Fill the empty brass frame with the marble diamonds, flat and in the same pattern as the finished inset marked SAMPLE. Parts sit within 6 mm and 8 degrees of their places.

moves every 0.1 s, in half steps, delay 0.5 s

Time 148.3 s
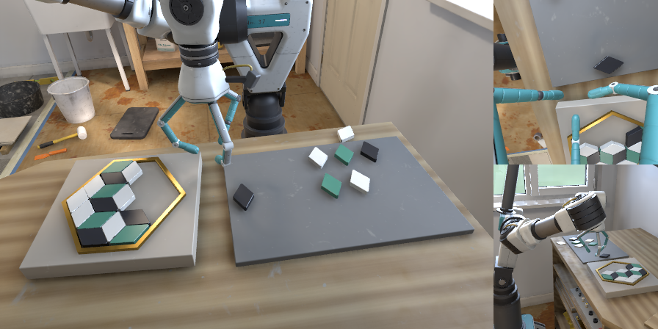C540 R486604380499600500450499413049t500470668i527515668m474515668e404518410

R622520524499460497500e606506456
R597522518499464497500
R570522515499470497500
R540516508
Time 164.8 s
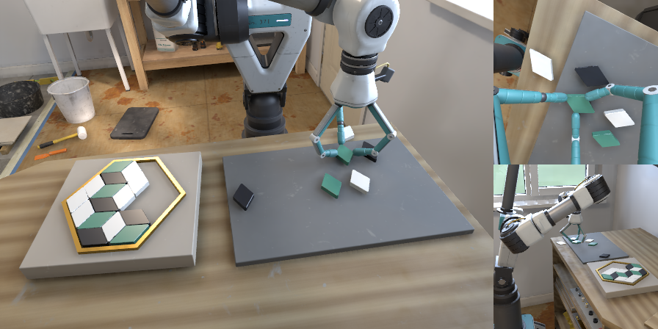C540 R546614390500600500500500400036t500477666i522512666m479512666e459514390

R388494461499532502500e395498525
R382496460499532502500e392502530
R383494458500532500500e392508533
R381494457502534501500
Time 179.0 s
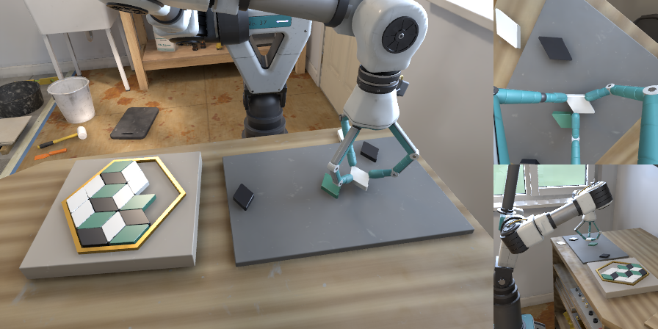C540 R545612369500600500517500401036t500477665i522512666m478512667e457521386

R372498477499506502500e387514529
R371496479e393512535
R374496478502504501500e398514539
R374494478502504501500e401520541
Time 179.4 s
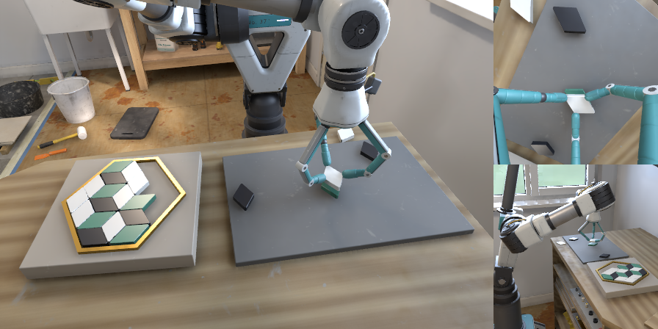C540 R526611365501600500515500401036t500477665i522512666m478512667e441520389

R374490478501506503500e404518548
R371488479e406522552
R372484477499504502500e411522555
R372484477499504502500e419524554
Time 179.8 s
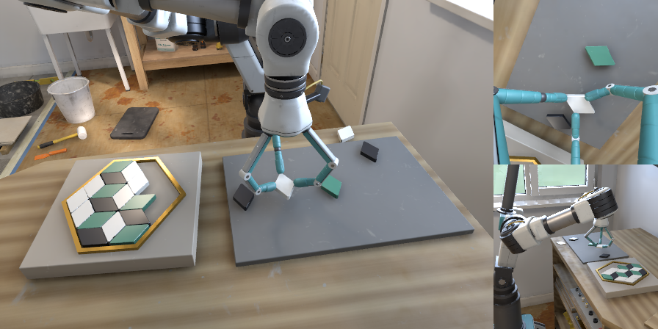C540 R504610361501600500512500401036t500477665i522512666m478512667e422522395

R377482478499506502500e425522555
R382484481
R398486483502504501500
R419490488502504501500
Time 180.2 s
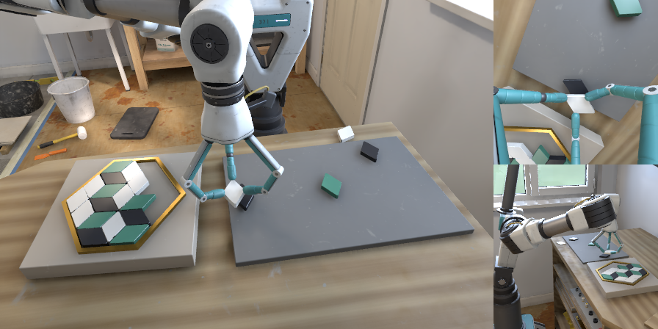C540 R484609357500600500510500400036t500477665i522512666m478512667e406525403

R448490491
R473494496
hold
hold
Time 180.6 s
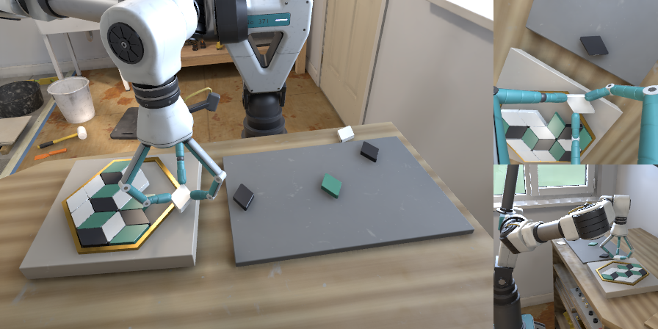C540 R464607353501600500507500400036t500477665i522512666m478512667e393529413

R503498502499500502500
hold
hold
R503504502
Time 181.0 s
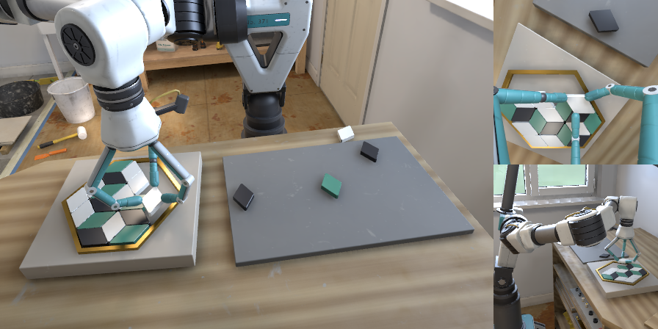C540 R457606352501600501506501400036t500477665i522512666m478512667e390531415

R503512502
R503516502
R502516501
R499512502
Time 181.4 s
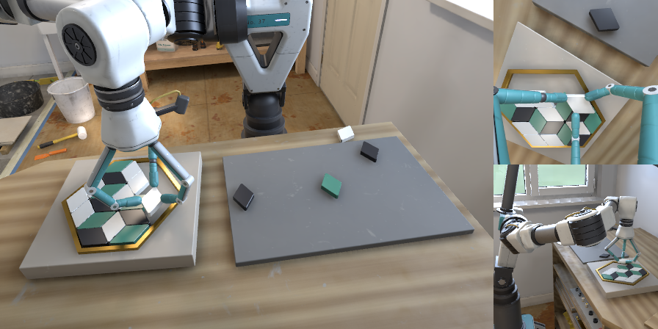C540 R457606352500600500506500400036t500477665i522512666m478512667e390531415

R499510502t500505498i492496496m508496496
Rt500502499i497498499m503498499
Rt500499500i501500500m499500500
Rt500498500i501501500m499501500
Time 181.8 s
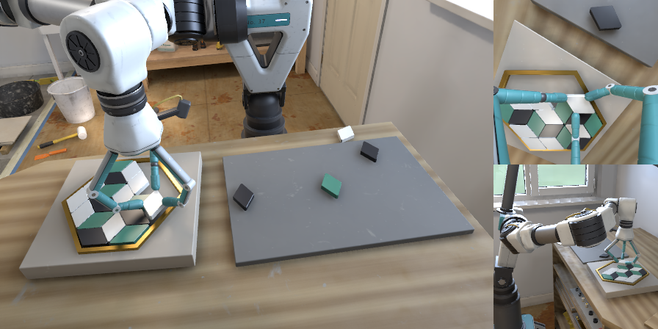C540 R457609352500600500506500400036t500477665i522512666m478512667e390532415

Rt500498500i502501500m498501500
Rt500495502i504503501m496503501
Rt500495503i504502502m496502502
hold
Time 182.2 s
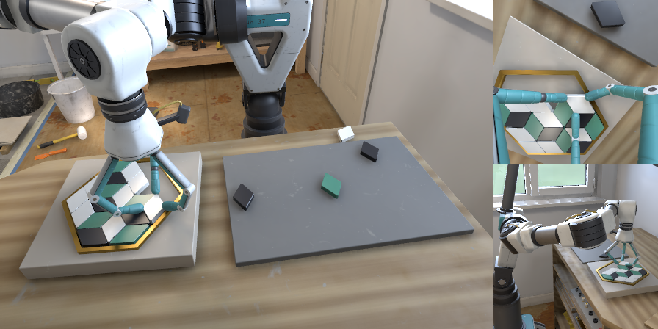C540 R456610352500600500506500400036t500476665i522512667m478512667e390533415

Ri501501501m498501501
hold
Rm498501501
Rm498501501
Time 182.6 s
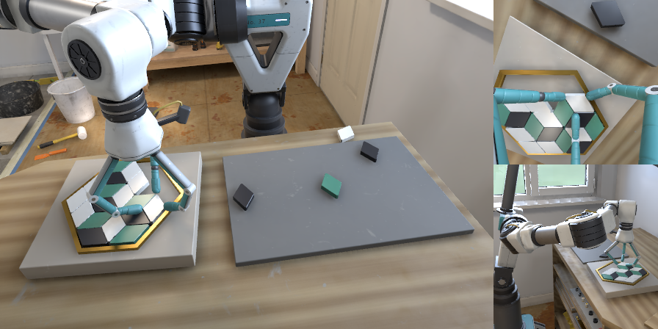C540 R456610352500600500506500400046t500470668i526515668m475514668e390533415

hold
Rm499501502
hold
R502492501m499502502
R502482501
R514474505e507484500
R536466508m500499499
R569468516500498500500t500499500
R602478522500496500500
R625486526e565468452
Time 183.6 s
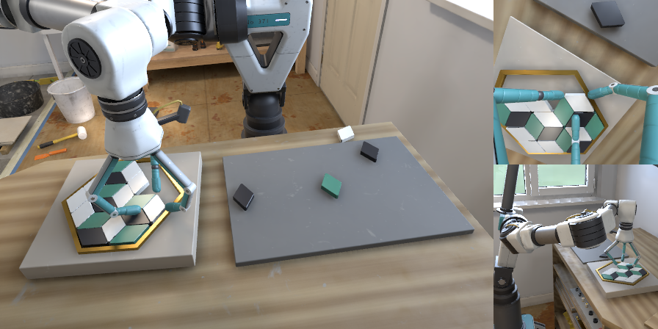C540 R456610352500600500506500400048t500470668i526515669m473516669e390533415

R638494530500496500500e574466449
R640498529
R639502531498496499500
R639506531499496497500e591480449
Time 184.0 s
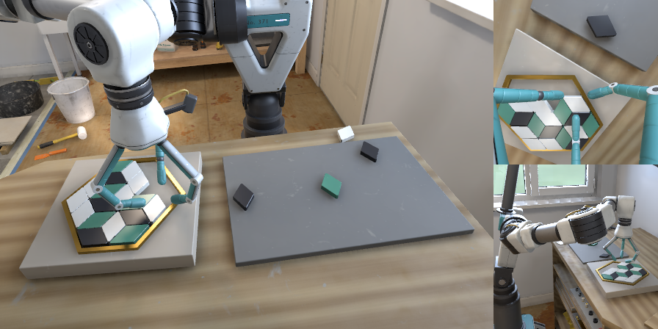C540 R463605353500600500506500400048t500470668i526515669m473515669e395528412

R639508531499494497500
R638510530
R638514530500496500500
R633516529500496500500e609496459
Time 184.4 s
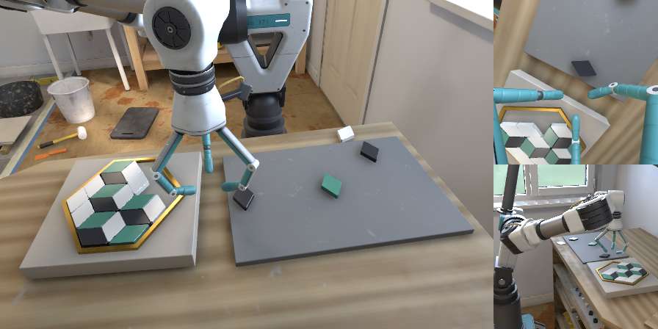C540 R489604358499600500509500400049t500469668i526515669m473515669e410522402

R627520527500496500500e607500465
R609522525499496497500e591508470
R584526519499496497500e565516477
R552522512e541510487
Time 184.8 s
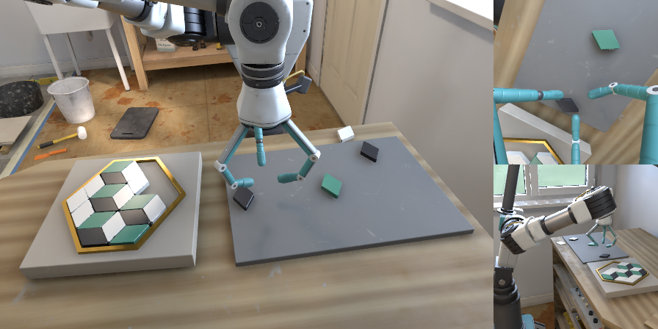C540 R510606362500600500511500401049t500469668i526515669m473515669e428519394

Re520508492
hold
hold
hold
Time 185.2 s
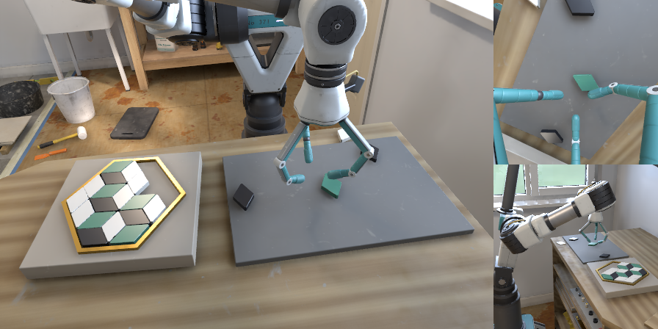C540 R530610367499600500514500401049t500469668i526515669m473515669e445519389

R501510503
R501520503500498500500
R501524503
R502520501
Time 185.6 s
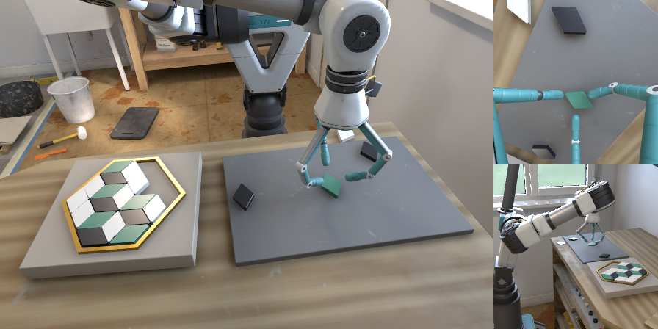C540 R535612368500600500514500401049t500469668i526515669m473515669e448519388

hold
R502504501
hold
Rt500503499i498499499m503499499
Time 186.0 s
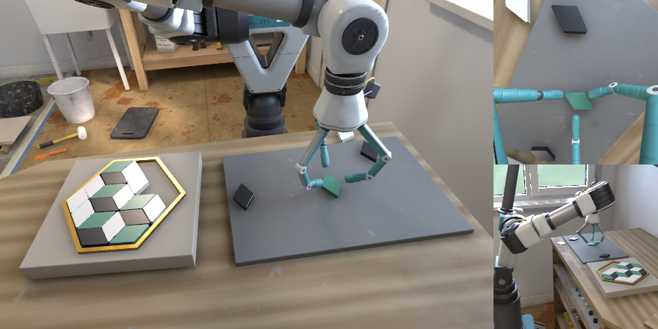C540 R535615368500600500515500401049t500469668i526515669m473515669e447521387

Rt500509499i493496499m508496499
Rt500504500i498499500m502499500
Rt500503499i496498498m504497498
Rt500503498i495497497m505497497
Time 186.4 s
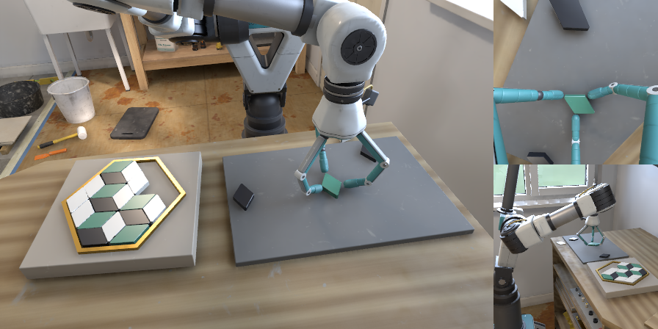C540 R535616368500600500515500401049t500469668i526515669m473515669e448521387

Rt500505498i494496497m506496497
hold
hold
Ri494497498m506497498
Rt500503499
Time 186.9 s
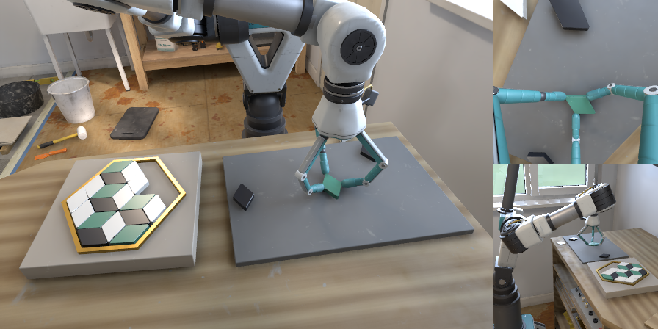C540 R535616368500600500515500401039t500475667i522513667m477513667e448521387

Rt500504498i493496497m507496497
R501496503t500505498i492496496m508495496
R501486503i491495496m509495496
R496478502500504500500
R487474501500510500500t500507497i490494495m511494495
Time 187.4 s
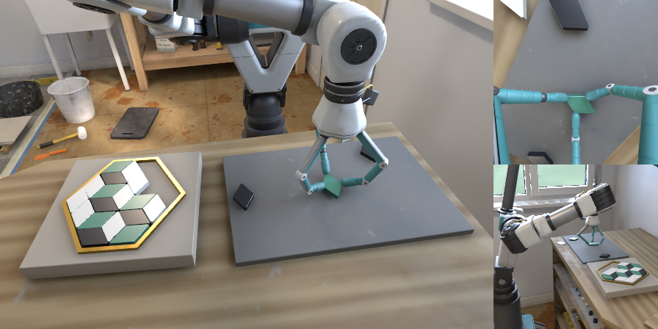C540 R535616368500600500515500401036t500477666i522512667m478512667e448521387

R466478501500518500500
R441482501500528500500t500508496i488494494m512494494
R415484500499536502500e427482528
R395488498499542502500e407486536
R383488497499546502500e401490541
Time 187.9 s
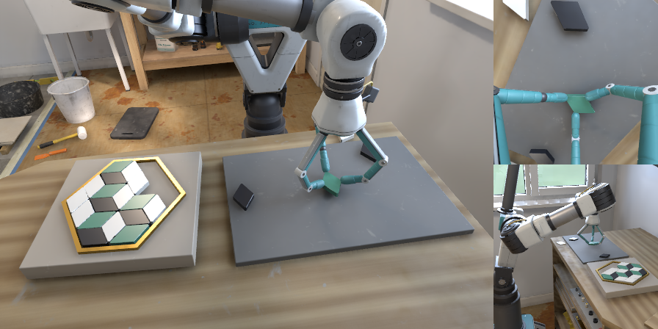C540 R533613368500600500512500401036t500477666i522512667m478512667e446520388

R376490497502548501500e395496546
R374488496502548501500
R375488498502548501500
R376486500500548500500
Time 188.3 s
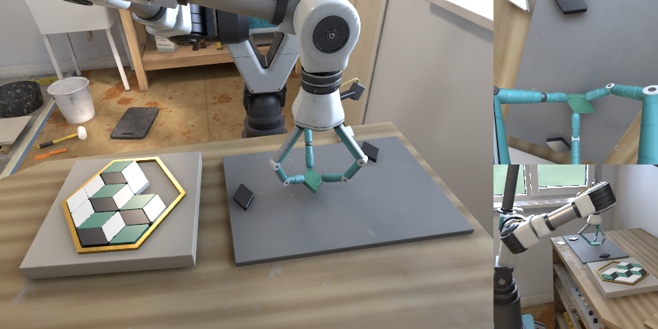C540 R521611367500600500494500400036t500477666i522512667m478512667e435517392

R375486498499548502500e401512565
R376484497499548502500e409512568
R376482497501550503500
R380484497502550501500
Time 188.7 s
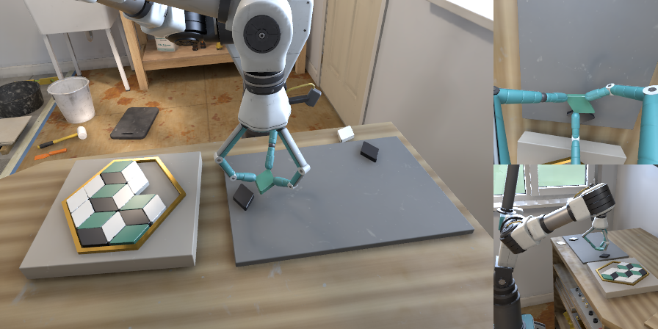C540 R499610366500600500466500406036t500477666i522512667m478512667e416517401

R385486498502548501500
R399488498501544503500
R421492499501540503500e451536539
R450494499501530503500e465536522
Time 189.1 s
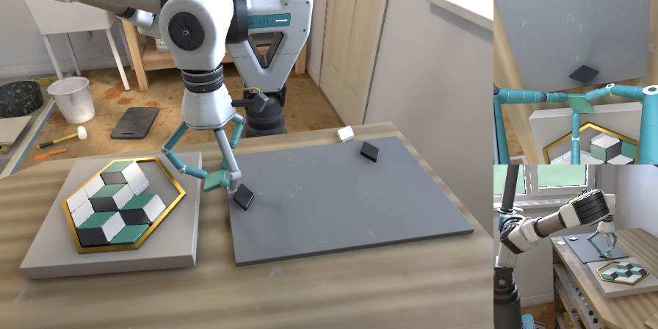C540 R477607365501600500441500420036t500477666i522512667m478512667e400519412

R474498502e479528510
Re492514502
R501496503499502502500
R503496502
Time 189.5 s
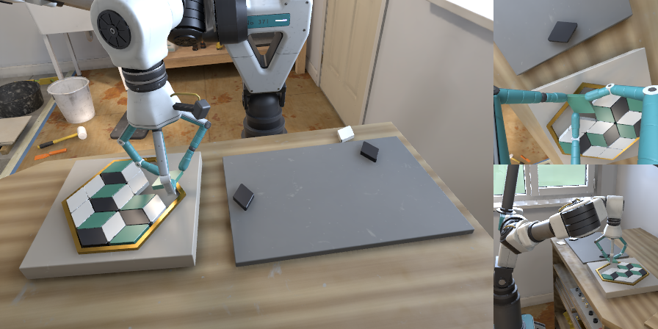C540 R458606364501600500420501441036t500477666i522512667m478512667e388524422

hold
R502500501
R502506501
R502514501498500499500
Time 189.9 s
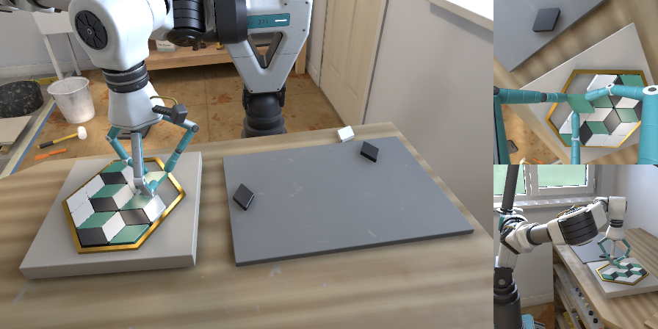C540 R456606364500600500417500445036t500477666i522512667m478512667e386527423

R502516501
R502516501498502499500
R500512500
R497510498t500506497i491495496m509495496
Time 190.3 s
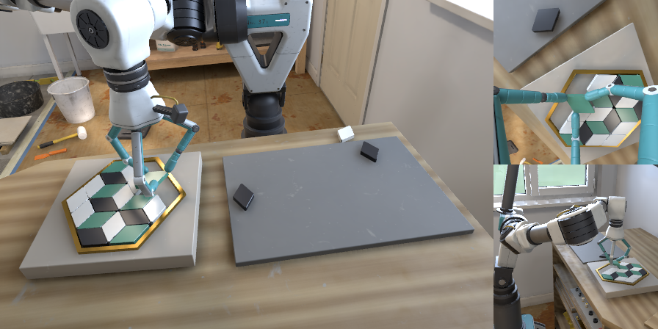C540 R456606364500600500417500445036t500477666i522512667m478512667e386528423

R497506498t500502499i497498499m503498499
Rt500499500i501500500m499500500
Ri501501500m499501500
Rt500498500i502502500m498502500
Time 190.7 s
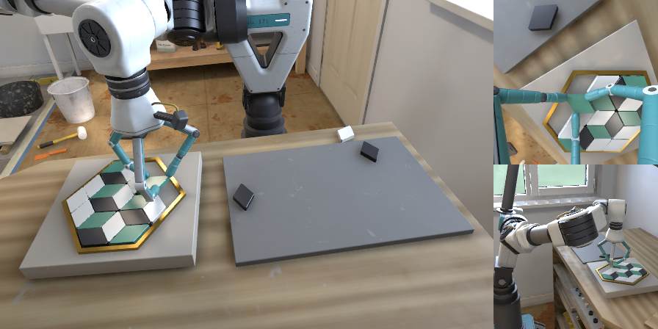C540 R455609364500600499416500445036t500477666i522512667m478512667e385529423

Rt500494502i504503502m496503502
Rm496502501
hold
Rm497501501
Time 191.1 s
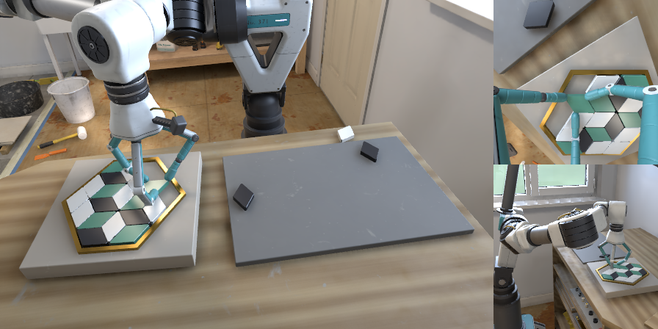C540 R455610363501600499416500446037t500476666i522512667m478512667e385530423

Ri502501500m498501501
hold
hold
R503488502i501501501m498501502
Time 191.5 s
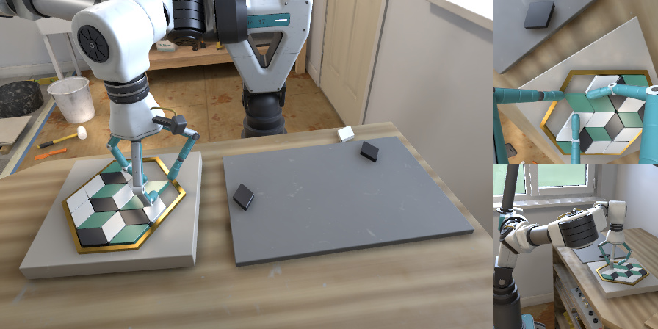C540 R455610363500600499416500446047t500471668i527515668m474515668e385530423

R506478502
R522466500500498500500
R544464496t500499501i499499500m501500500e528470481
R579472491500496500500m501500499e552462456
R607486489500494500500e572460438
R626500487500494500500e584466427
R628512487500494500500e591474424
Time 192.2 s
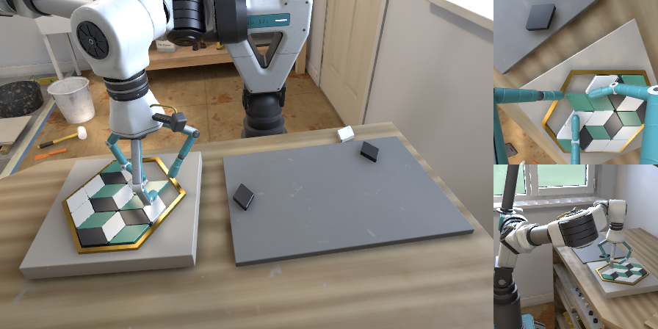C540 R456607363501600499416500445049t500471668i527516669m472516670e386529423

R624522486500496500500e588484429
R611528487500496500500e582496435
R586534491500496500500e562506448
R559532495498496499500e539512464
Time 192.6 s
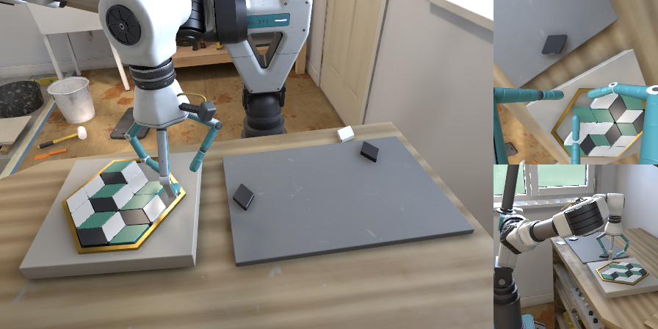C540 R471604361500600500418500443049t500470669i527515669m473516669e397521414

R533522498e520508482
Re505506493
hold
hold
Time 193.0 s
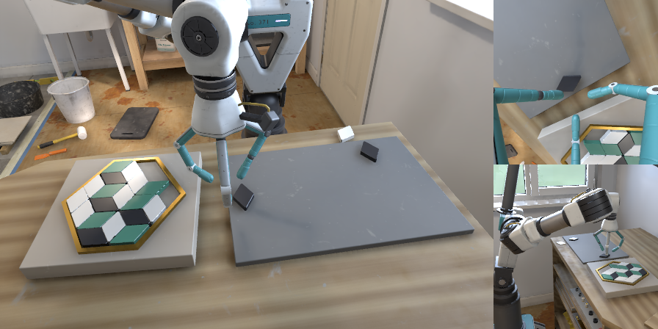C540 R491609359499600500419499441049t500470669i527515669m473516669e412519402

hold
R499508502
R499518502
R499522502503500499500
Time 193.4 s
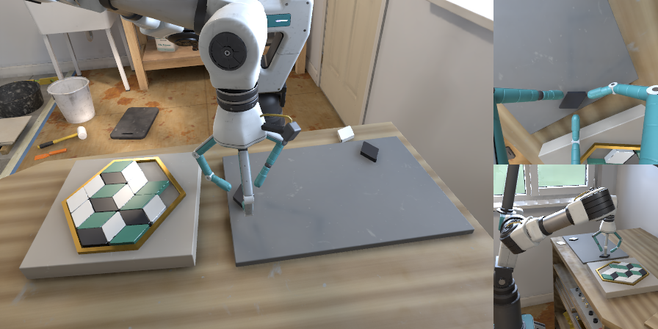C540 R495612358500600500420500440049t500470669i527515669m473516669e415519400

R501518503
R502510501500500500500
hold
hold
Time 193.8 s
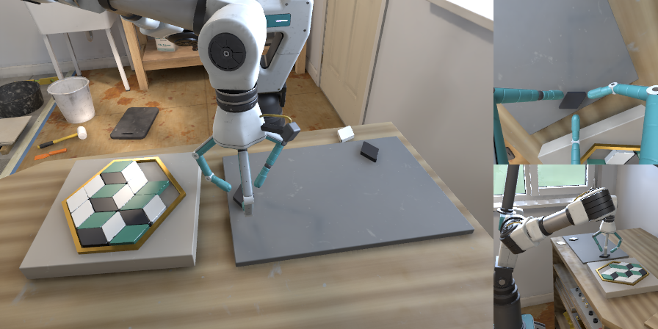C540 R494614358500600500420500440049t500470669i527515669m473516669e415520400

Rt500502499i498499499m503498499
Rt500508499i493496499m507496499
Rt500503500i498499500m502499500
Rt500503498i496498498m504498498
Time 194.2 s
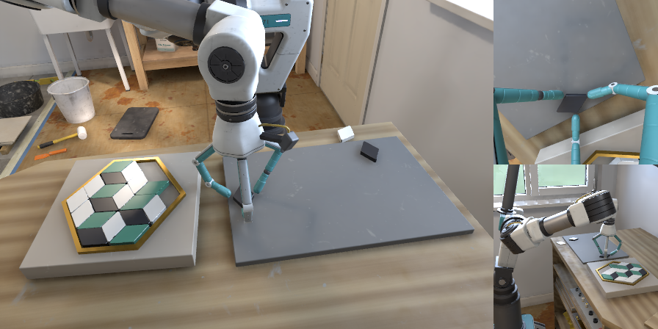C540 R494616358500600500420500440049t500470669i527515669m473516669e415521399

Rt500506495i492495495m508495495
Rt500510494i488493493m512493493
Rt500504499i493496498m506496498
Rt500503499i493496497m507496497
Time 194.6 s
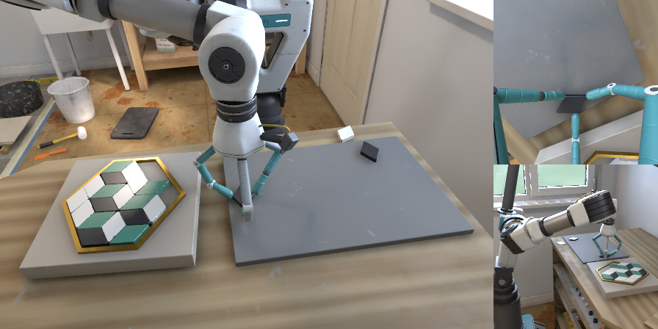C540 R494616358500600500420500440040t500474668i523513668m477513668e415521399

Rt500504499
Rt500505498i491495496m509496496
Ri490495495m509495495
Rt500506497m510494495
hold
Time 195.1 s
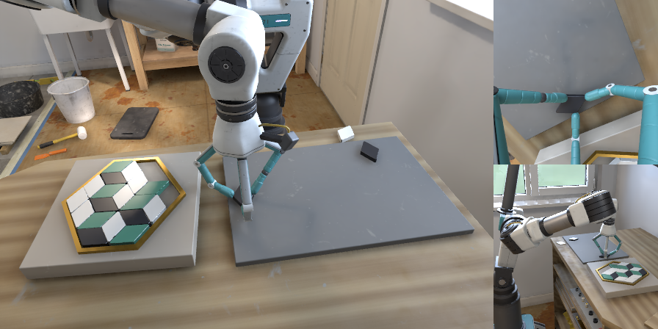C540 R494616358500600500420500440036t500477665i522512667m478512666e415521399

R502494504
R502484504
R499476504500496500500t500505498i491495496m509496496
R492472504500490500500t500503499i493496497m507497497
R481474506500480500500
R466476511500472500500i493497497
R454478517500464500500
R442478521500458500500e443512536
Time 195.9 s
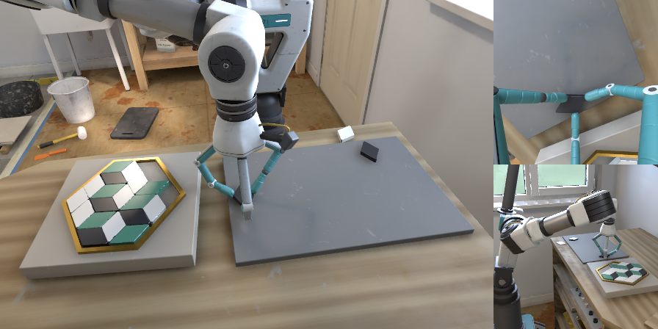C540 R494615359500600500420500440036t500477665i522512667m478512666e415521400

R434480522499454502500e440514541
R430480524499452502500e438518544
R428482523501452503500e439524543
R430484524502452501500t500505498i492496496m507496497e439526546
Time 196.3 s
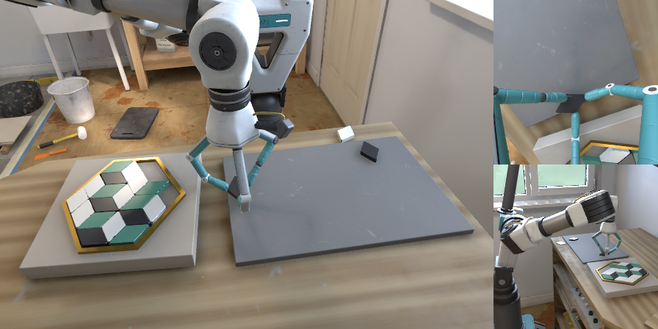C540 R489611360500600500430500429036t500477665i522512667m479512666e409521403

R430486524502452501500t500506498i491495496m509495496
R430488524502452501500t500507497i490495495m510494495
R432490521500452500500
R435492521499452502500
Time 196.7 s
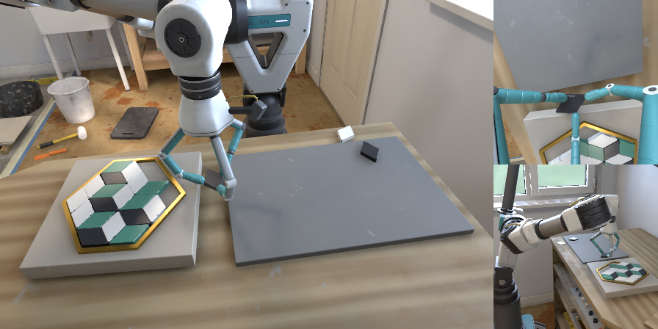C540 R477608363500600500452500412036t500477665i522512667m479512666e398524410

R443494519499454502500
R455494515501460503500
R472496512502470501500
Rt500504498i493497497m506496497
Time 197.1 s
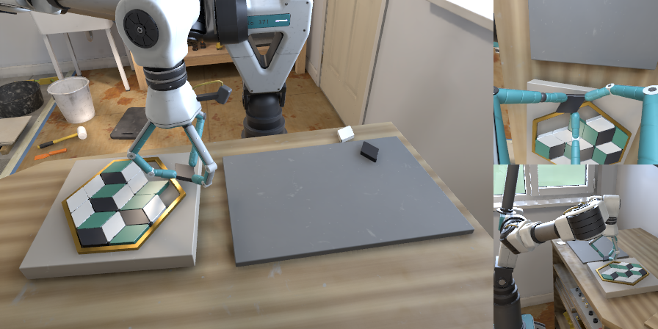C540 R465606367500600500479500402036t500477666i522512666m479512666e388529419

hold
hold
Ri494497497
hold
